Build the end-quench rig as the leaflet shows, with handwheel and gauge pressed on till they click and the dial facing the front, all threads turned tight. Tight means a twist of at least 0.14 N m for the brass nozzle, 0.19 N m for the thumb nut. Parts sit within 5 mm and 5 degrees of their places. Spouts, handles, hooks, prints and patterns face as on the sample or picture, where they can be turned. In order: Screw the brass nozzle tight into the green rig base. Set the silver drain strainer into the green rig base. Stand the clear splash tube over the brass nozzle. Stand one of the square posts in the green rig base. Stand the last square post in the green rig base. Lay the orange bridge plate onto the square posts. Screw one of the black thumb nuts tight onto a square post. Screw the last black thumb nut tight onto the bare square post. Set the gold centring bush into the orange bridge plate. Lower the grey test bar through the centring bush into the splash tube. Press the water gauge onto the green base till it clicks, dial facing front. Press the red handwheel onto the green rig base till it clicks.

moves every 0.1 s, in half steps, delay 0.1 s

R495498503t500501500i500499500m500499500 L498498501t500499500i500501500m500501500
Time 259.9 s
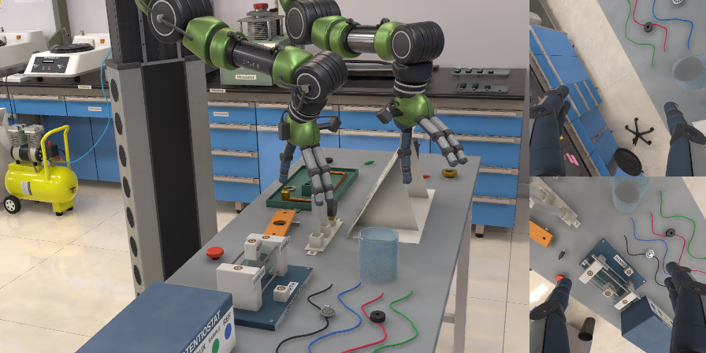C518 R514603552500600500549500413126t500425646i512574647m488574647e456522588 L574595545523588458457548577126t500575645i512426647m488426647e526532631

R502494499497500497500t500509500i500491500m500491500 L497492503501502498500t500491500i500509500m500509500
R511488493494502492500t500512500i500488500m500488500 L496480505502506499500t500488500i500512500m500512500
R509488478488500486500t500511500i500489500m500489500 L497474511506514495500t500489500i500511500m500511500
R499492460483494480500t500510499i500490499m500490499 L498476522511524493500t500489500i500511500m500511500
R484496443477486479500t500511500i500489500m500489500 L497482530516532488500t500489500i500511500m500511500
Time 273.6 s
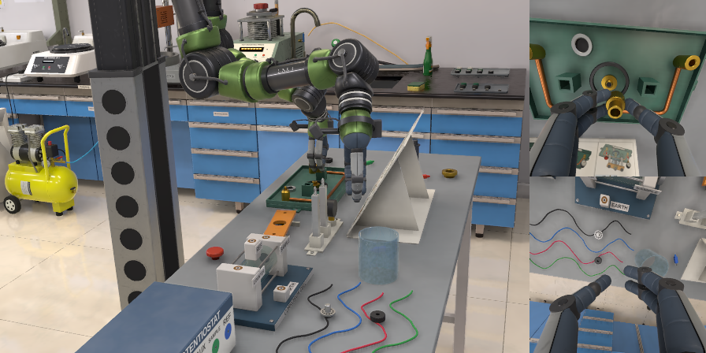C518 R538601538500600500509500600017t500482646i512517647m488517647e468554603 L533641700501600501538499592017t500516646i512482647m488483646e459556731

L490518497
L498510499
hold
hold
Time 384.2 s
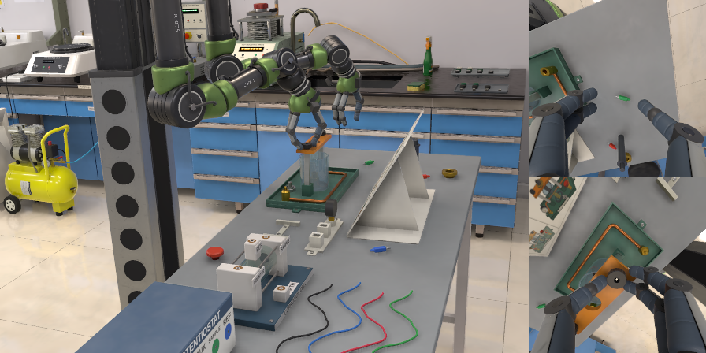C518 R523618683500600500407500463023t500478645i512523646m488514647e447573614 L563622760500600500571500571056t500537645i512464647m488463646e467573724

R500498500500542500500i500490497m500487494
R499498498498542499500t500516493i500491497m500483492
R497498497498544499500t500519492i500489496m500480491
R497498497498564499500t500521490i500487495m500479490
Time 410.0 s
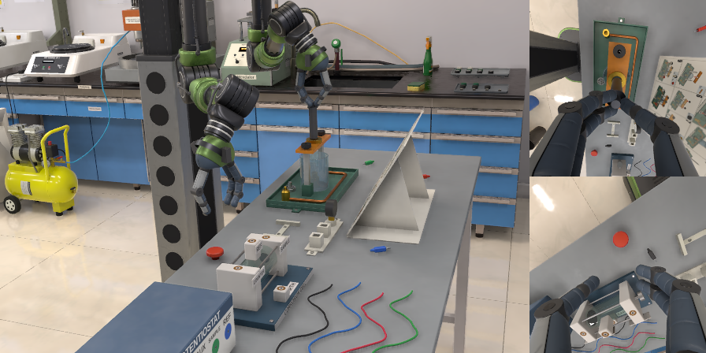C518 R469622583500600500573500569050t500466645i512533646m488534647e454572676 L530593698500600500593500464002t500511645i512490646m488493646e496572782

L499506502
L499508502
L498510501
hold
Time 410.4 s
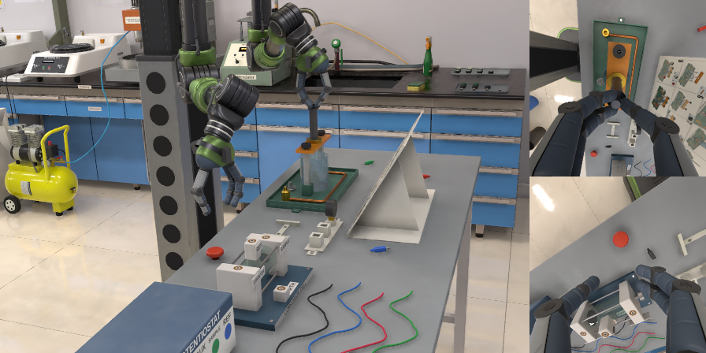C518 R469622583500600500573500569050t500466645i512533646m488534647e454572676 L530594698500600500593500463002t500511645i512490646m488493646e496572782

hold
hold
hold
L499514502
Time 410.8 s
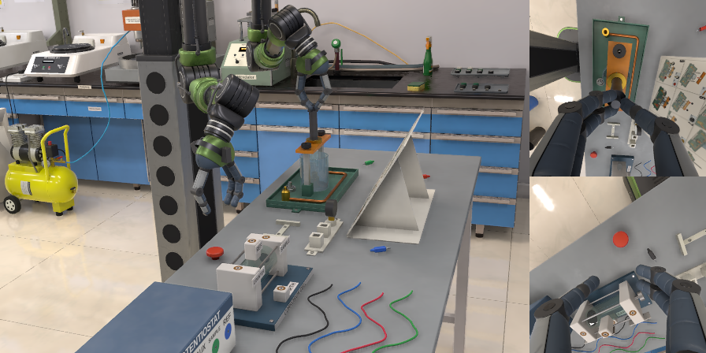C518 R469622583500600500573500569050t500466645i512533646m488534647e454572676 L530595698500600500593500464002t500511645i512490646m488493646e496572783

L499534502
L499556502
L499568502
L499572502
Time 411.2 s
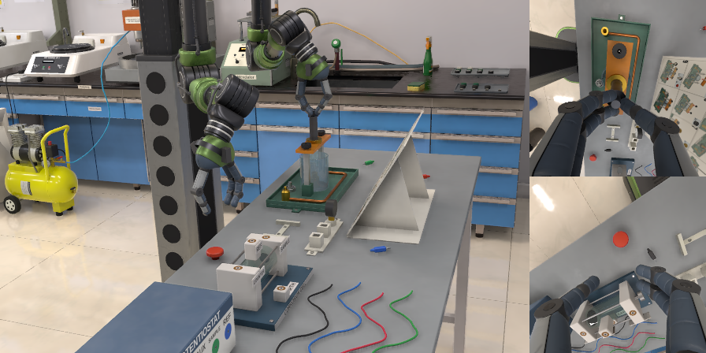C518 R469622583500600500573500569050t500466645i512533646m488534647e454572676 L530600698500600500593500464002t500511645i512490646m488493646e496571785

L499570504
L498558501
L498542501
L498522501
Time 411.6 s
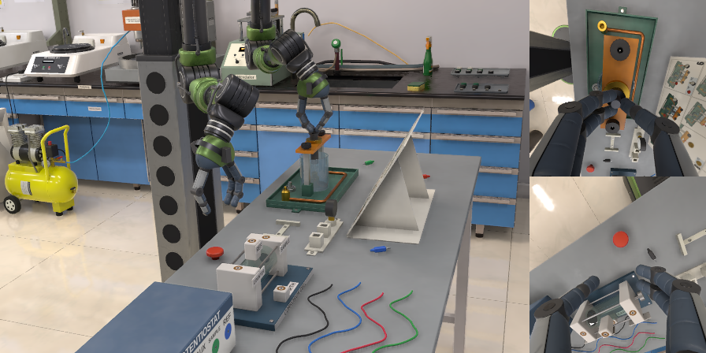C518 R469622583500600500573500569050t500466645i512533646m488534647e454572676 L530613698500600500593500463002t500511645i512490646m488493646e495571788

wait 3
L499502502t500494498i500506498m500505498
L499500502t500499500i500501500m500501500
Lt500502500i500498500m500498500
L499496502t500503500i500497500m500497500
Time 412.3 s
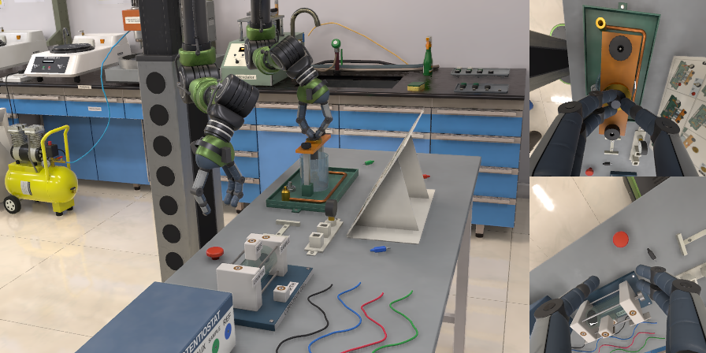C518 R469622583500600500573500569050t500466645i512533646m488534647e454572676 L530615698501600500593499464004t500512646i512490646m488493647e495571788

L501482498t500503500i500496500m500496500
L501468490t500499500i500500499m500500499
L502462457t500507500i500492500m500489500
L505470420t500511500i500488500m500486500
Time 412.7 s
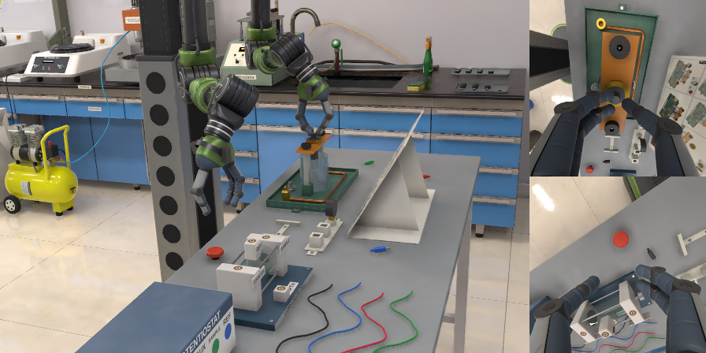C518 R469622583500600500573500569050t500466645i512533646m488534647e454572676 L530612697500600500593499464008t500514646i512487646m488490646e495571787

L506486389i500490501
L508502375i500494500
L507514371
L509522371
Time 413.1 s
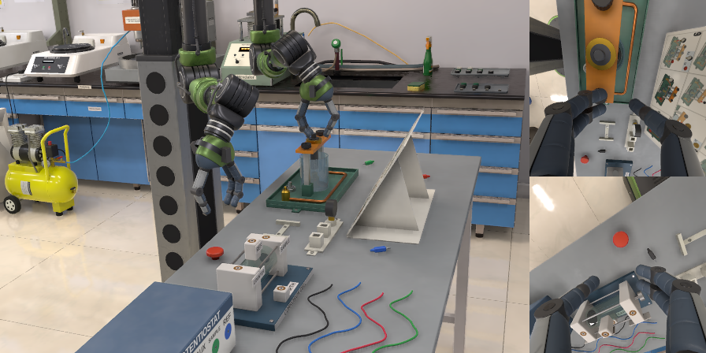C518 R469622583500600500573500569050t500466645i512533646m488534647e454572676 L532611679500600500593500464031t500525646i512476647m488476646e499573771

L509528373
L508530375
L508534377
L508538377
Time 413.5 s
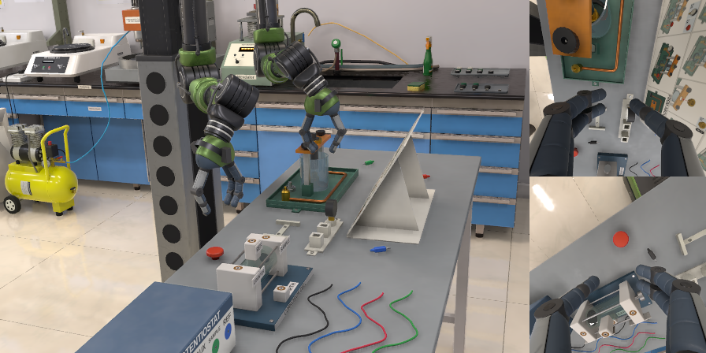C518 R469622583500600500573500569050t500466645i512533646m488534647e454572676 L533616657500600501593500464032t500525646i512476646m488476646e502571750

L506546381499502502500
L506552389
L505558412
L504562439498500499500
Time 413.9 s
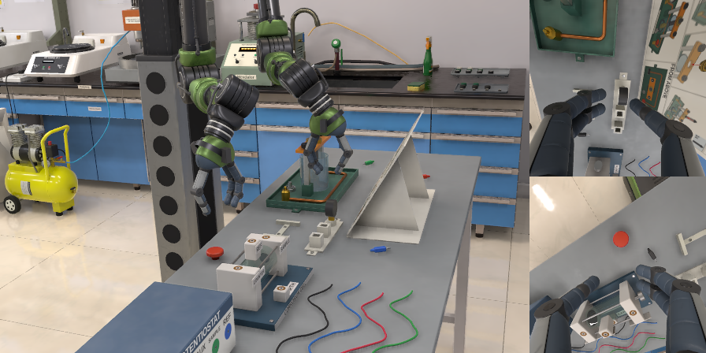C518 R469622583500600500573500569050t500466645i512533646m488534647e454572676 L534624636499600501593501463032t500525646i512476646m488476646e505564730

L501556467
L500544487
L498524499
hold
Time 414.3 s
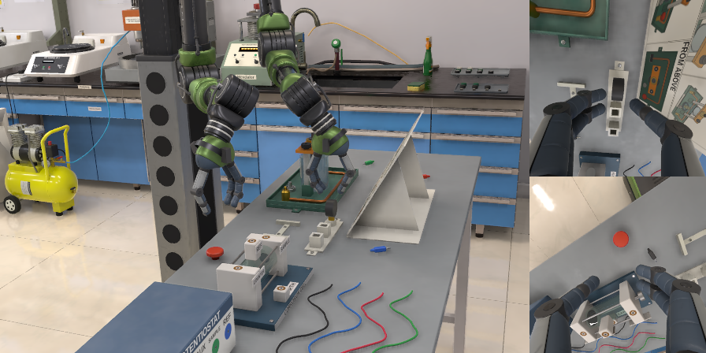C518 R469622583500600500573500569050t500466645i512533646m488534647e454572677 L535633630500600501593501463032t500525646i512476646m488476646e506558720

hold
hold
hold
L501512504
L501526504498500499500
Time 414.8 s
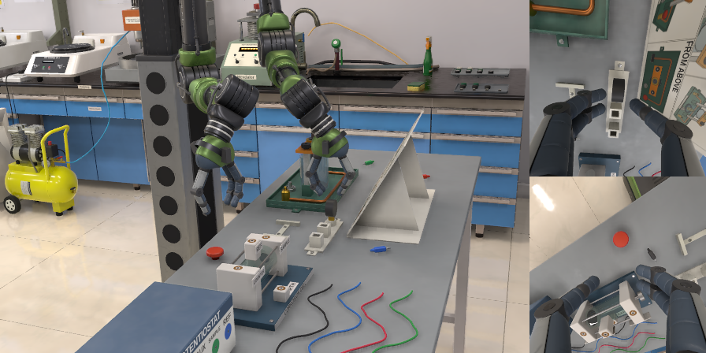C518 R469622583500600500573500569050t500466645i512533646m488534647e454572677 L535634630500600500593500463032t500525646i512476646m488476646e506558720

L501540504
L499546504
L499542504
L499534504t500495500i500504500m500504500
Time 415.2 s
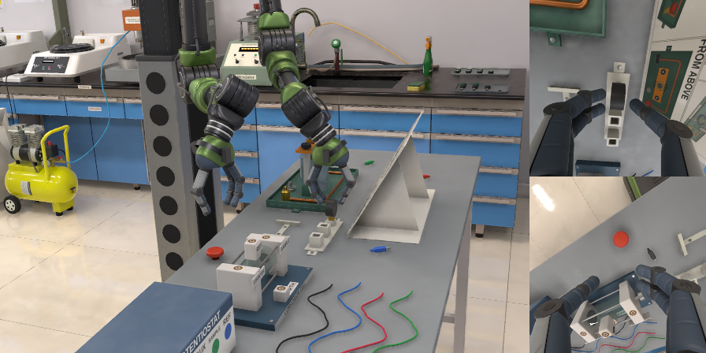C518 R469622583500600500573500569050t500466645i512533646m488534647e454572677 L535641630500600500593500463032t500525646i512476646m488476646e506557718

L499520502i500505500m500505500
L499510502t500494500
L499504502t500494500i500505500m500505500
Lt500494500i500505500m500505500
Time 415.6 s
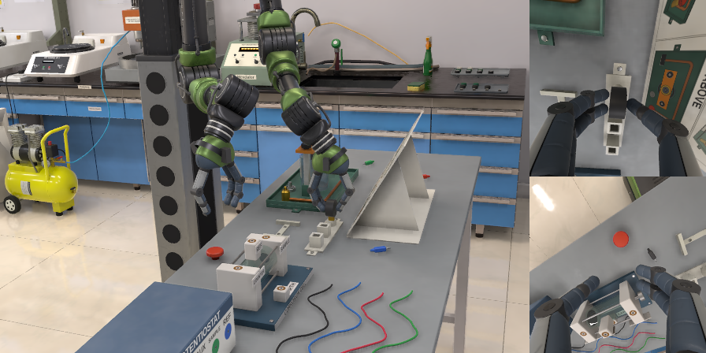C518 R469622583500600500573500569050t500466645i512533646m488534647e454572677 L535644630500600500593500463023t500520646i512480646m488480646e507556716

Lt500494500m500505500
Lt500499500i500502500m500505500
Lt500496498i500502499m500502499
Lt500493497i500505498m500504498
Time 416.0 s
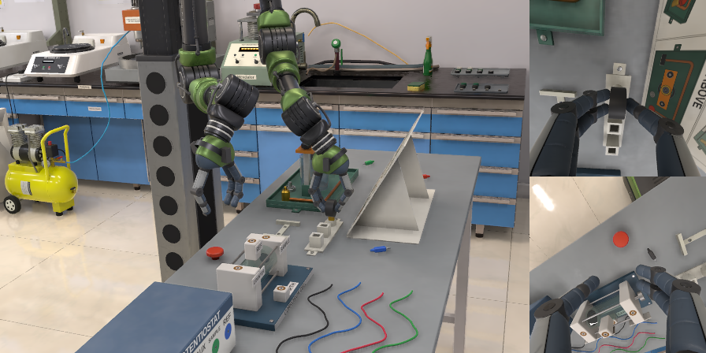C518 R469622583500600500573500569050t500466645i512533646m488534647e454572677 L535645630500600500593500463017t500517646i512482647m488483647e507556716

Lt500490496i500507498m500506498
Lm500506498
L499488502i500507498m500507498
L499470504
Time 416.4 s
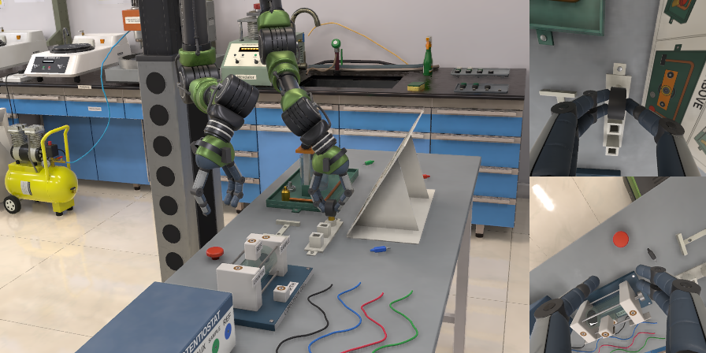C518 R469622583500600500573500569050t500466645i512533646m488534647e454572677 L535645630500600500593500463016t500516645i512483647m488483647e507556716

L500446506
L504422516
L509412540
L518414572
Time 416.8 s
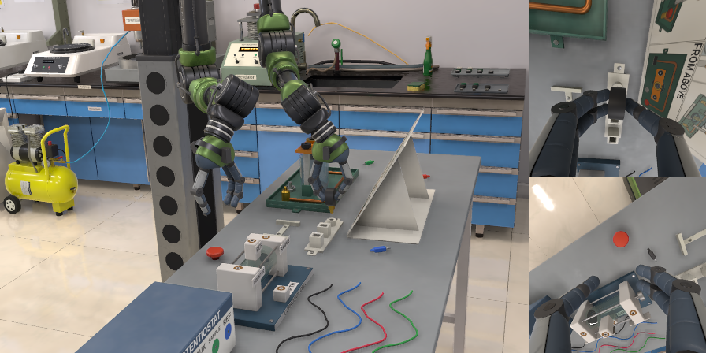C518 R469622583500600500573500569050t500466645i512533646m488534647e454572677 L535635631500600500593500463016t500516645i512483647m488483647e506559720

L524426603
L529438619
L529446628
L524450630
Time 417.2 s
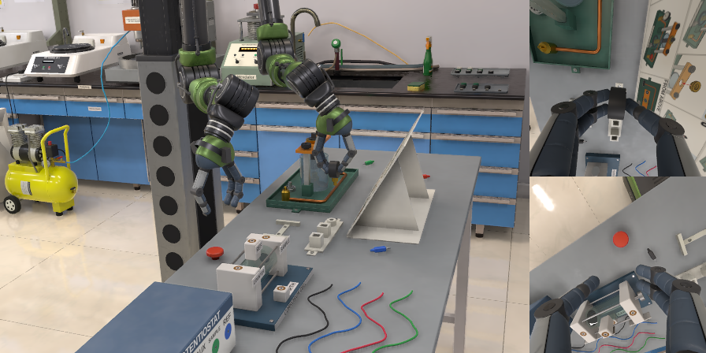C518 R469622583500600500573500569050t500466645i512533646m488534647e454572677 L539623648500600499593500463016t500516645i512483647m488483647e505567737

L519450631
L513450631
L507450631
L500450632
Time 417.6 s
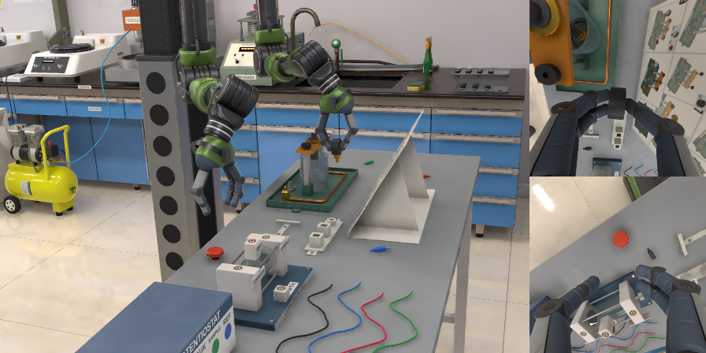C518 R469622583500600500573500569050t500466645i512533646m488534647e454572676 L543615670500600499593500463016t500516645i512483647m488483647e503572756

L494450632
L486450631
L478452629
L470452629
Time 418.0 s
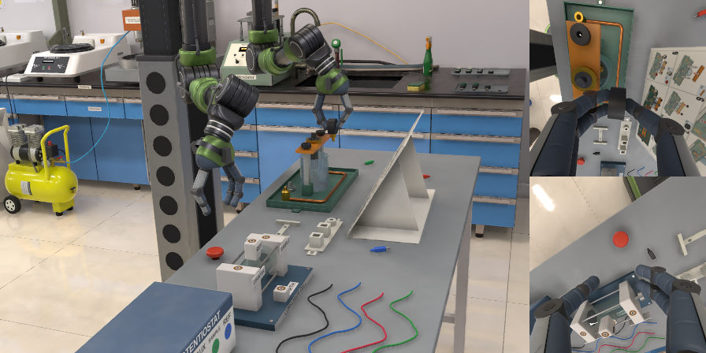C518 R469622583500600500573500569050t500466645i512533646m488534647e454572676 L542607692500600499593500463016t500516645i512483647m488483647e497572775

L464452627
L460452626
L458466621
L457490617
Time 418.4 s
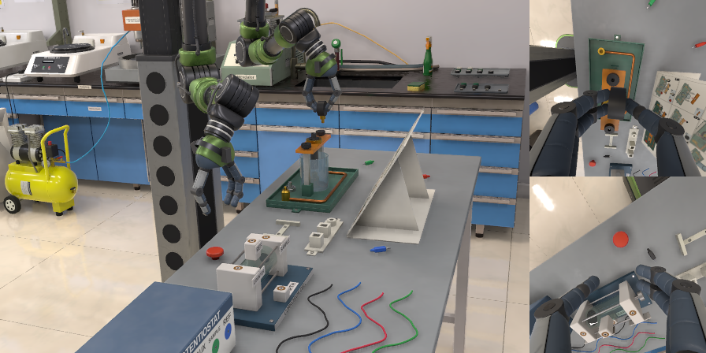C518 R469622583500600500573500569050t500466645i512533646m488534647e454572676 L536599713500600499593500463016t500516645i512483647m488483647e489569794

L461532597
L470578572
L481612544
L490630526
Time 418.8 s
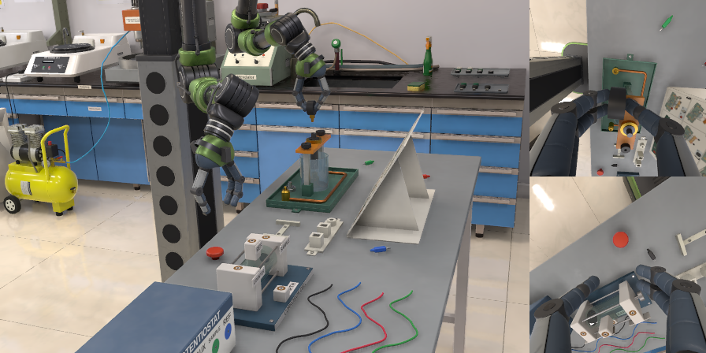C518 R469622583500600500573500569050t500466645i512533646m488534647e454572676 L530605729500600500593500463016t500516645i512483647m488483647e480560812

L494626513
L498614508
L499592504
L499566502
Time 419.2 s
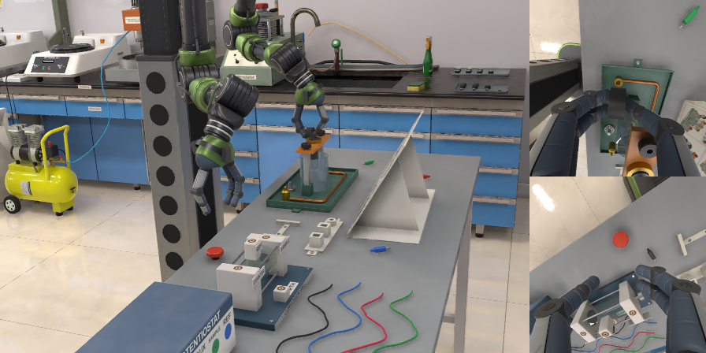C518 R469622583500600500573500569050t500466645i512533646m488534647e454572676 L530626731500600500593500463016t500516645i512483647m488483647e478558816

L498540499
L498520499
hold
hold
